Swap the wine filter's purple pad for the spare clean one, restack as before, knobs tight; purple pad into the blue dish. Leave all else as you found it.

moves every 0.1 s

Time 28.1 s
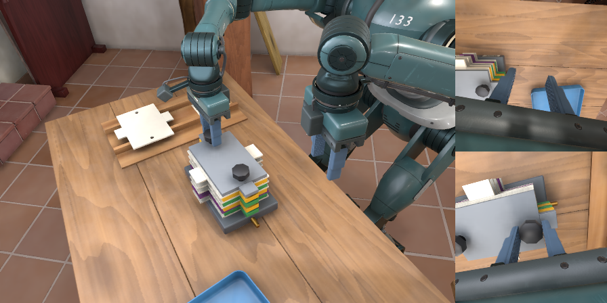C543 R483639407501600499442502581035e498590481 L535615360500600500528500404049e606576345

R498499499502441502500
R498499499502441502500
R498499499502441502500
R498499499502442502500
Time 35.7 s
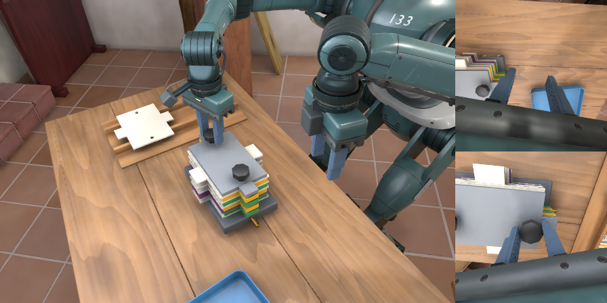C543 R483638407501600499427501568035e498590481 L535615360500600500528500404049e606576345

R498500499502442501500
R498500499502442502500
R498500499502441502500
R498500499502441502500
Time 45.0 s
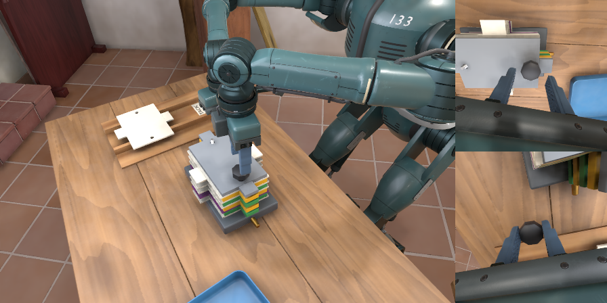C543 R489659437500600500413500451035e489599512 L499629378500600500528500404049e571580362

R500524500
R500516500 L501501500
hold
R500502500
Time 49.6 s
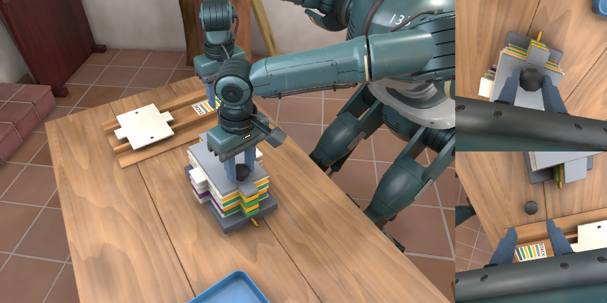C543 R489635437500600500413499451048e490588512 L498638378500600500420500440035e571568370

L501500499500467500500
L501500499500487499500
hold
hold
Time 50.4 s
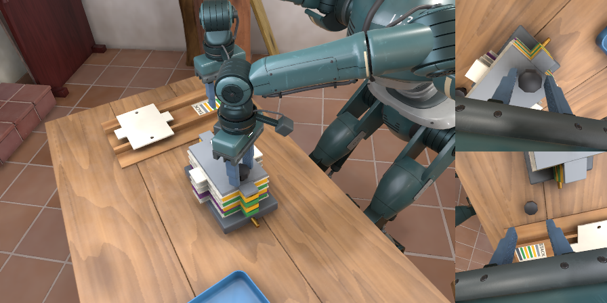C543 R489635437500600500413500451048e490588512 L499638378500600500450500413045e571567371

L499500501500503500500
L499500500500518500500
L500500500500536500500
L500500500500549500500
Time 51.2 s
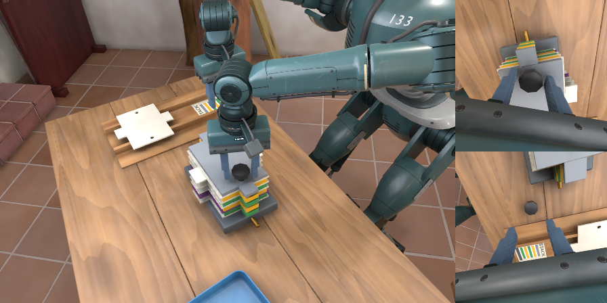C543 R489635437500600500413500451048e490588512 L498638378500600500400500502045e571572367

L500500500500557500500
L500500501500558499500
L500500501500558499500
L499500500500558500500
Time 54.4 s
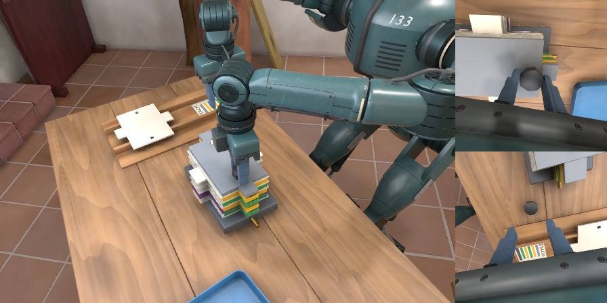C543 R489635437500600500413500451048e490588512 L498638378500600500540500408035e571586361

L500500501500442500500
L500500501500442500500e500493502
L499500502500442500500
L499500502500442500500
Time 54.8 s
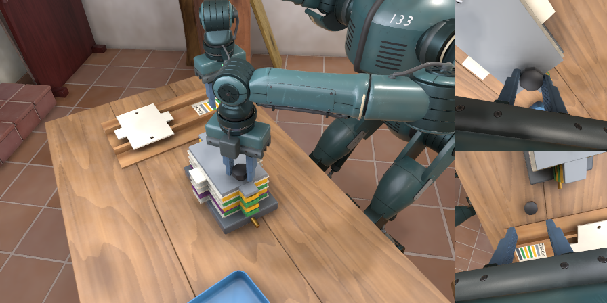C543 R489635437500600500413499451048e490588512 L498638378500600500595500468035e571584361

L499500502500442500500
L499500502500442500500
L498500502500442500500e500492504
L498500502500442500500
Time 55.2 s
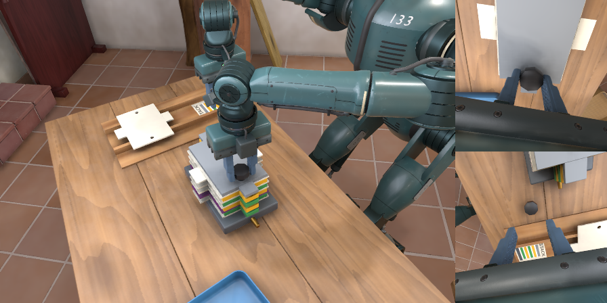C543 R489635437500600500413499451048e490588512 L499638378500600500588500548035e571582362

L497500502500442500500
L497500502500442500500
L497500501499442501500
L497500501499442500500
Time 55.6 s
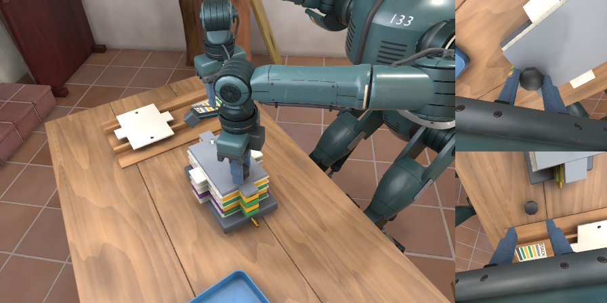C543 R489635437499600500413499451048e490588512 L499638378500600500523499597035e571580363

L496500501499442500500e498491507
L496500500499441500500
L496500500499441500500
L497500499499442500500
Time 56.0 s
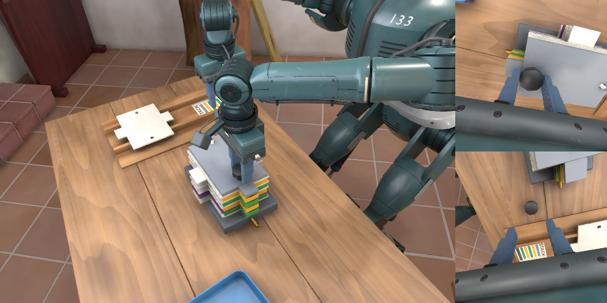C543 R489635437499600500413499451048e490588512 L499637378500600501444499583035e571576364

L497500499499442500500
L497500499499441500500
L497500498499441500500e498490508
L498500498499442500500
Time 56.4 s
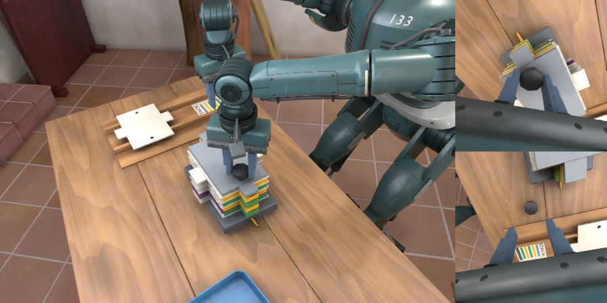C543 R489635437499600500413499451048e490588512 L498637379500600501401500514035e571573366

L498500498499442500500
L499500498499442499500
L499500498499441499500
L499500498499442499500
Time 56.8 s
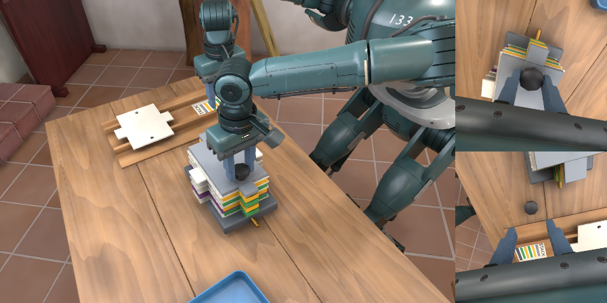C543 R489635437500600500413499451048e490588512 L498637379499600501417500445035e571570369

L500500498499446499500
L500500498499465499500
hold
hold
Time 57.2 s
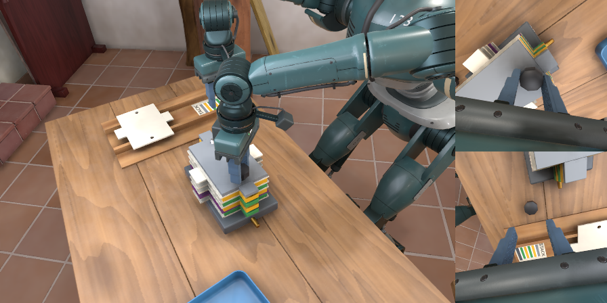C543 R489635437500600500413499451048e490588512 L498637378499600500464500407035e571568371

hold
L500500499500500499510
hold
hold
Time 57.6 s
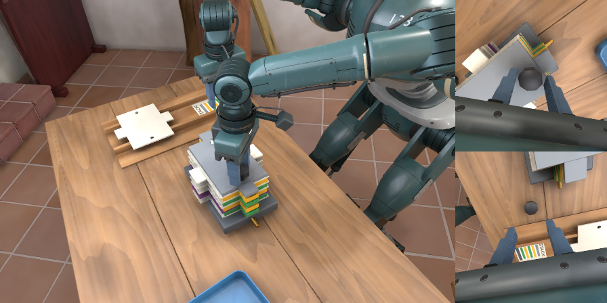C543 R489635437500600500413500451048e490588512 L498637378500600501464500407045e571568371

hold
L501500500499512500500e500499501
L501500500500534500500
L500500500500551500500
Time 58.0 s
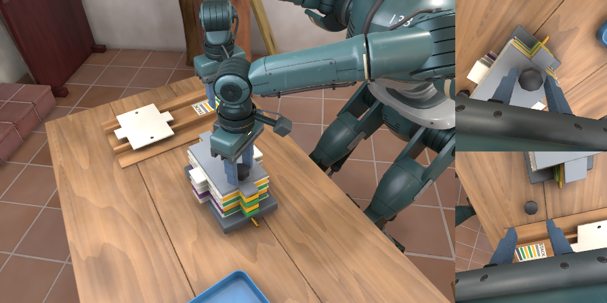C543 R489635437500600500413500451048e490588512 L498637378500600500445500416045e571568370

L500501500500557500500
L500501500500558500500
L500500500500558499500
L499500500500557499500
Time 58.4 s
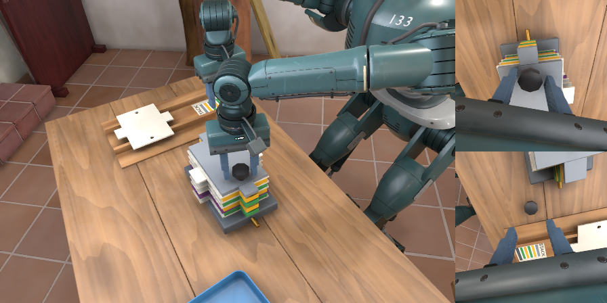C543 R489635437500600500413499451048e490588512 L498637378500600500400500494045e571572367

L500500500500558500500e500505496
L500500500500558500500
L500499500500558500500
L500500500500557500500
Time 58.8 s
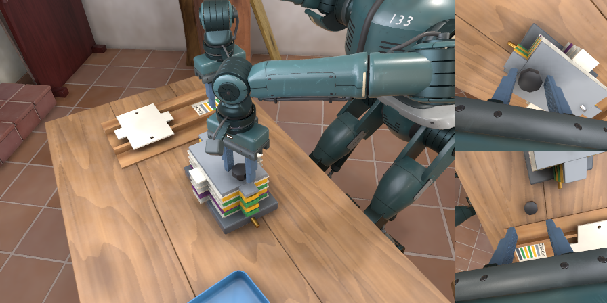C543 R489635437500600500413499451048e490588512 L498637378500600500428500570045e571575365

L500501500500557500500
L500500500500558500500
L500500500500558499500
L500500500500558499500
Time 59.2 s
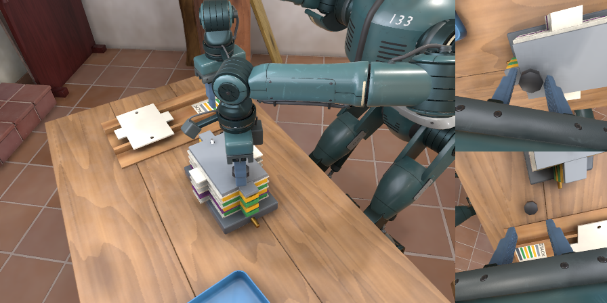C543 R489635437500600500413500451048e490588512 L498637378500600500493500600045e571579364

L500500501501558500500e500504498
L500500500501557500500
L500500500500558500500
L500500500500558500500
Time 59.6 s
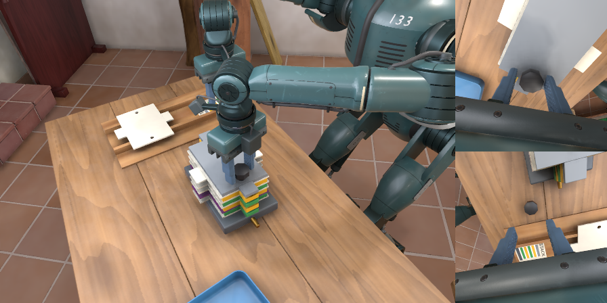C543 R489635437500600500413500451048e490588512 L498637378500600500576500564045e571581363

L500500500500558500500
L500500500500557500500
L500500500500558500500
L500500500500558500500
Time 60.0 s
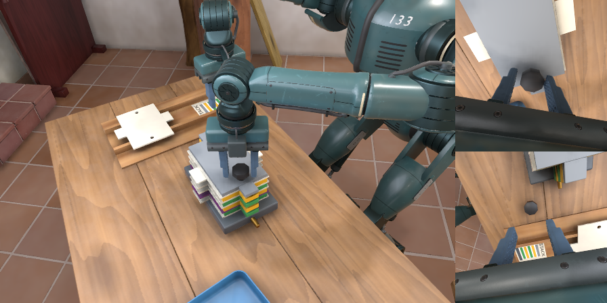C543 R489635437500600500413500451048e490588512 L498637378500600500599500487045e571584361

L500500500500557500500e498502500
L500500500500558500500
L500500500500558500500
L500501500500557499500
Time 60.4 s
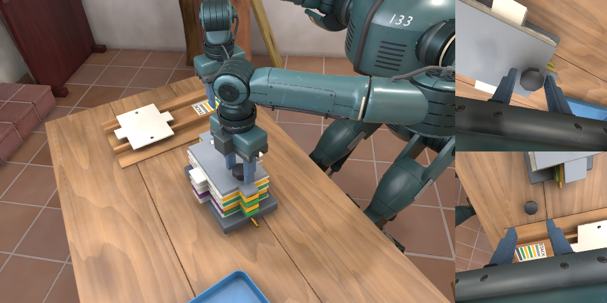C543 R489635437500600500413499451048e490588512 L498637378500600500557500418045e571586361

L500500501500557499500
L499500501500545500500
L500500500500524500500
hold
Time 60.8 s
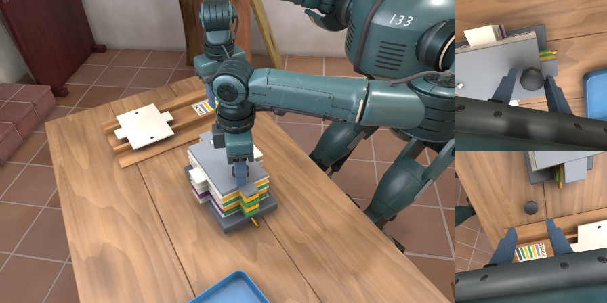C543 R489635437500600500413500451048e490588512 L498637378500600500509500400045e570587361

hold
L500500500500499500460
L500500500500500500460
L500500500500500501460
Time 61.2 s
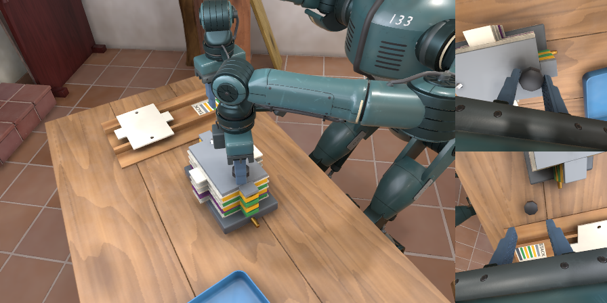C543 R489635437500600500413500451048e490588512 L498638378501600500509500400036e570587361

L500500501500500501464
hold
hold
L500500501500488500500
L500500501500466500500e501495501
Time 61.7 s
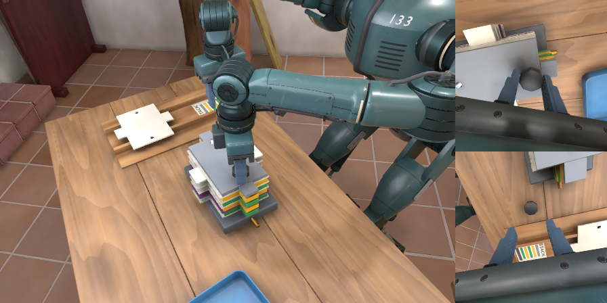C543 R489635437500600500413500451048e490588512 L498638378500600500515500401035e570587361

L500500501500449500500
L500500501500443500500
L500500501500443500500
L499500501500443500500
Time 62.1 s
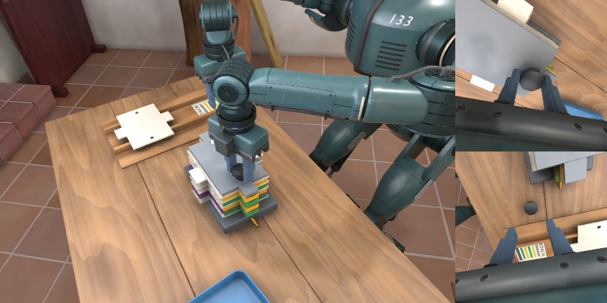C543 R489635437500600500413499451048e490588512 L498637378500600500580500440035e571585361

L499500502500442500500e500492503
L499500502499442500500
L499500502499442500500
L498500502499442500500
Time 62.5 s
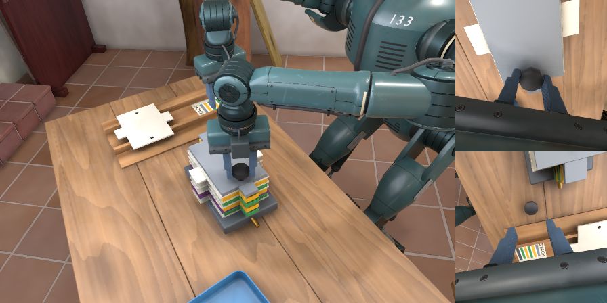C543 R489635437500600500413500451048e490588512 L499637378500600500600500508035e571583362

L498500502499442500500
L498500502499442500500
L497500501499443500500
L497500501499443500500e498491506
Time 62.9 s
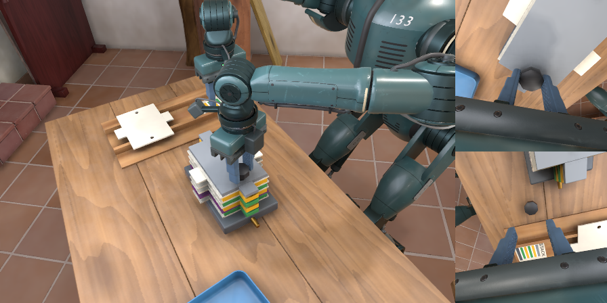C543 R489635437499600500413499451048e490588512 L499637378500600501553499585035e571581362

L497500501499442500500
L497500501499442500500
L497500500499442500500
L497500500499442500500
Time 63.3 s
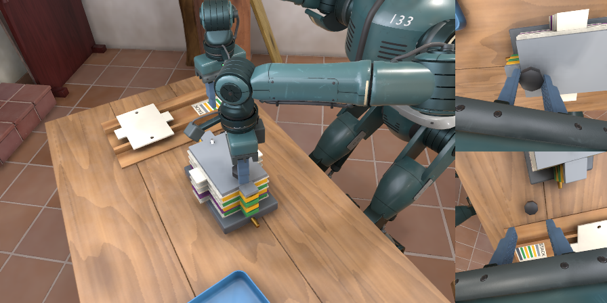C543 R489635437499600500413499451048e490588512 L499637378500600501473499596035e572578363

L497500500499442500500
L497500499499442500500e497490508
L497500499499442500500
L497500499499442500500
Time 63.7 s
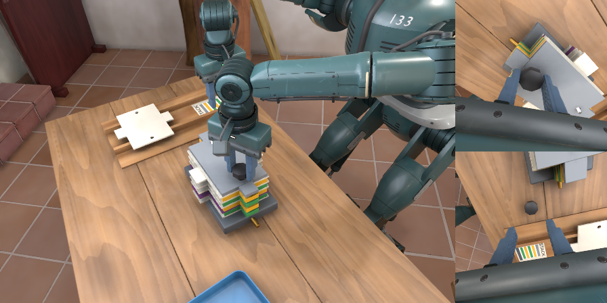C543 R489635437499600500413499451048e490588512 L499637379500600501411499545035e572574365

L498500498499442499500
L498500498499442499500
L498500498499442499500
L499500498500442500500
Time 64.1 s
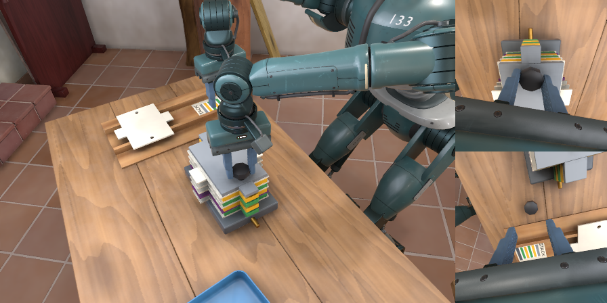C543 R489635437500600500413499451048e490588512 L498637379500600500403500474035e571571368

L499500498500442500500e498489509
L499500498500443499500
L500500498500455500500
L500500499500476500500
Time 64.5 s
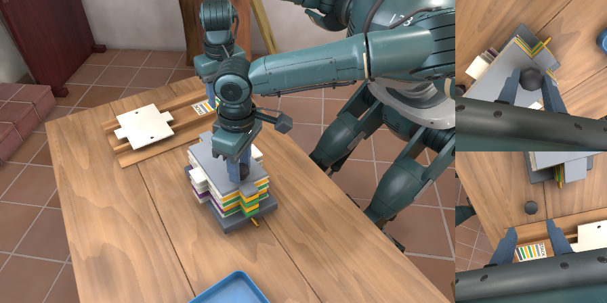C543 R489635437500600500413499451048e490588512 L498637378499600500457500409035e571567371

L500500499
hold
hold
L500500499500500500510
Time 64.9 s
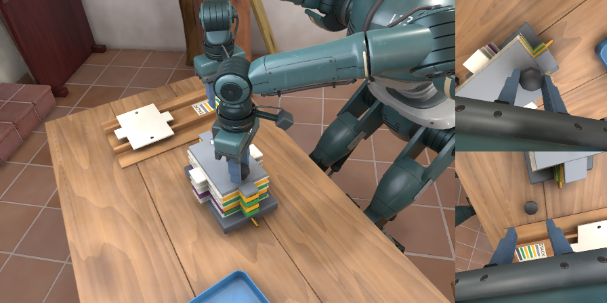C543 R489635437500600500413500451048e490588512 L498637378500600500463500407035e571567371

hold
hold
hold
L500500500500513499500
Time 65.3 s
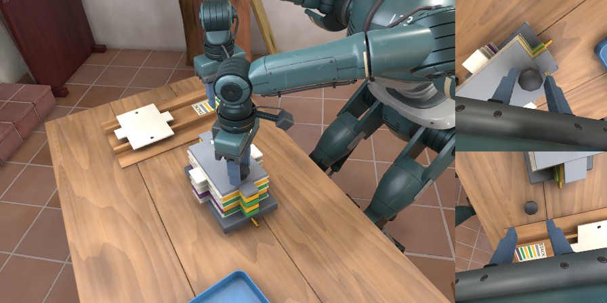C543 R489635437500600500413500451048e490588512 L498637378500600500464500407045e571567371

L500500500500534499500
L500500500500550500500
L500500500500556500500
L500500500500558500500
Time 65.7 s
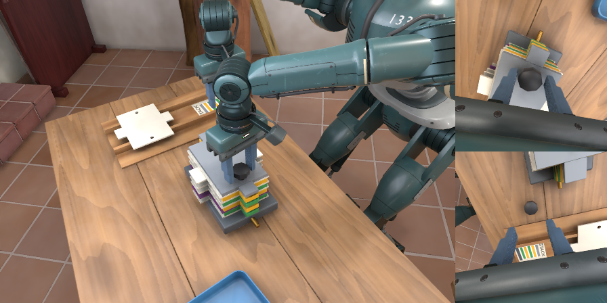C543 R489635437500600500413499451048e490588512 L498637378500600500416500445045e571570369

L500500501500558500500
L500500501500558500500
L500500500500558500500
L500500500500557499500
